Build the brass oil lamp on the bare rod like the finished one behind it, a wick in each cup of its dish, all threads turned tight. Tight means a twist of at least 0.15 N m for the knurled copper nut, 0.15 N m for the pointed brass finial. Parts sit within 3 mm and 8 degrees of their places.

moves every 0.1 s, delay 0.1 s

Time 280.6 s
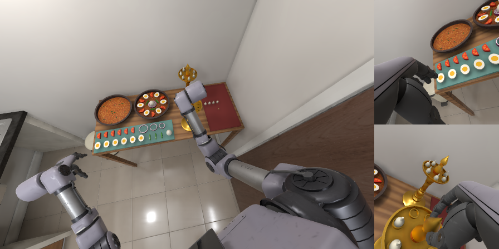C565 R506648362499600502518498598011t514528624i522564626m505544563r488542556l472540551e531641272 L365670270506600496547493412096t515512623i526395624m505394625r484394622l460398603e428640196

R499500499500554499500
R499500499500550499500
R500500499500532499500t505518495r500501500l500501500
hold
hold
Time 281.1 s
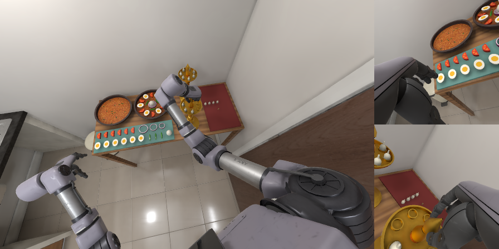C565 R506648361502600502587497549011t513528624i522564626m505544563r488543556l472540551e519630281 L365669271506600496547494412096t515512623i526395624m505394625r484394622l460398603e428640196

hold
R500500500500494500500t503514496i499487495
R501500501500486501500t501505499i499495499
R501501501500469501500t500499500i500501500
R501500501500452500500
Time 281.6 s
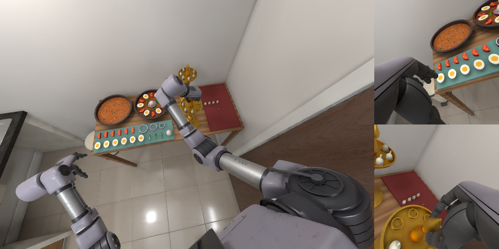C565 R506648361501600502579498561013t514526624i522564626m505544563r488543556l472541551e521634277 L365670270507600496547493412096t515512623i526395624m505394625r484394622l460398603e428640196

R501500501500445500500i500501500
R501500502500443500500t500499500
R501500502501443500500t500498500i500501500
R500500502501442501500i500502500
R500500502500442501500i500501500
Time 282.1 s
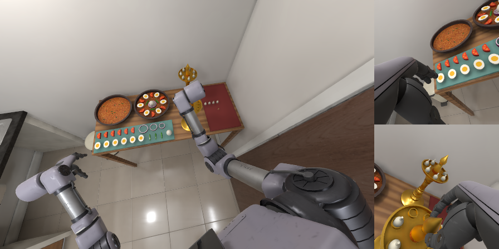C565 R506649362500600502499498600016t515525624i522566626m505544563r488543556l472541551e535642273 L365670270507600496547493412096t515512623i526395624m505394625r484394622l460398603e428640196

R499499502500443501500t500501500i500501500m500500501r500499501l500499501
R499499501499443501500t500501500m500499505r500498505l500499504
R499499501499443501500m500500506r500497507l501497506
R499499501499442501500m500500506r500498507l501498506
R499499501499442501500m500500506r500499505
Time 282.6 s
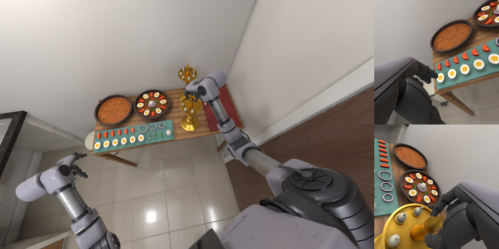C565 R506649363499600501407499536016t515525624i522568626m505544568r489541561l473538556e563636294 L365670270507600496547493412096t515512623i526395624m505394625r484394622l460398603e428640196

R499499501499444501500m500499505l500500502
R499499500499447501500
R499498500499466501500
hold
hold
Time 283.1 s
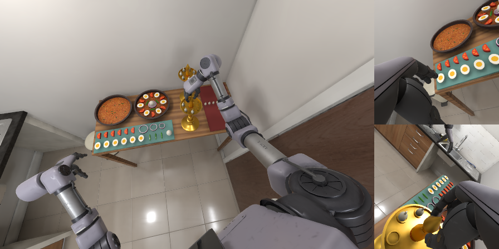C565 R505648363498600499410498457016t515525624i522568626m505543573r489540565l473538559e555625305 L365669271506600496547494412096t515512623i526395624m505394625r484394622l460398603e428640196

hold
Rt501502500i500497500m500500501r500500501l500500501
R500500500t500505500i499494500
Ri499496500
Rt500504500i500499499
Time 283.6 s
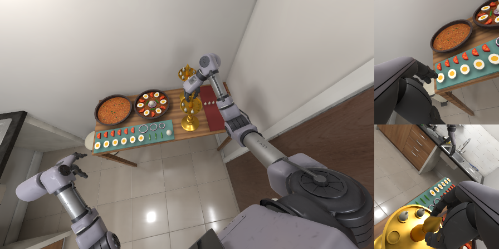C565 R505648363498600499410498456012t515528625i522567626m505543574r489540566l473538560e555624306 L365670270507600496547493412096t515512623i526395624m505394625r484394622l460398603e428640196

Ri499493498
Rt501510497i499485495m500500497r500500498l500500498
Rt502516495i498479493r500500497
Rt502518494i498479492m500500497l500500497
R500500500500502500500i498480493m500500497r500500497
R501500501500512500500m500500497r500500497l500500498
R501500501500525500500m500500497l500500498
R502500501500539500500m500500497r500500497l500500498
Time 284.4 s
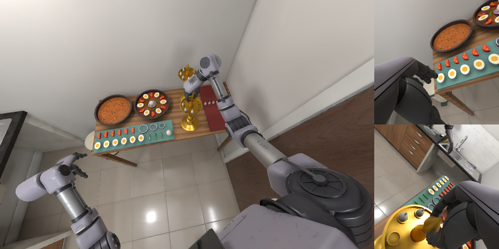C565 R505649362498600499407498463010t514529624i522565626m505543570r489540562l473538556e556626305 L365670270507600496547493412096t515512623i526395624m505394625r484394622l460398603e428640196

R502500501500550500500
R502500500500553500500t504517495m500500497r500501497l500501498
R502500500501554500500
R501500500501555500500m500500497r500501498l500501498
R501500500500555500500
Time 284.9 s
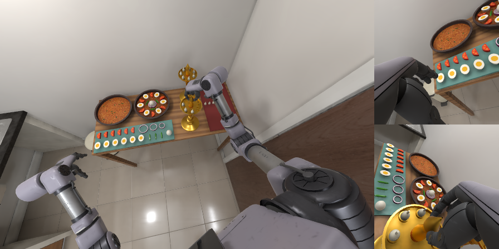C565 R506649362498600501418498557010t514529624i522565626m505543565r488541557l473539553e558641286 L365670270507600496547493412096t515512623i526395624m505394625r484394622l460398603e428640196

R501500499500555499500
R501500499500556499500m500501499r500501499l500501499
R501500499500555499500
R500500499500555498500
R499500499500555498500
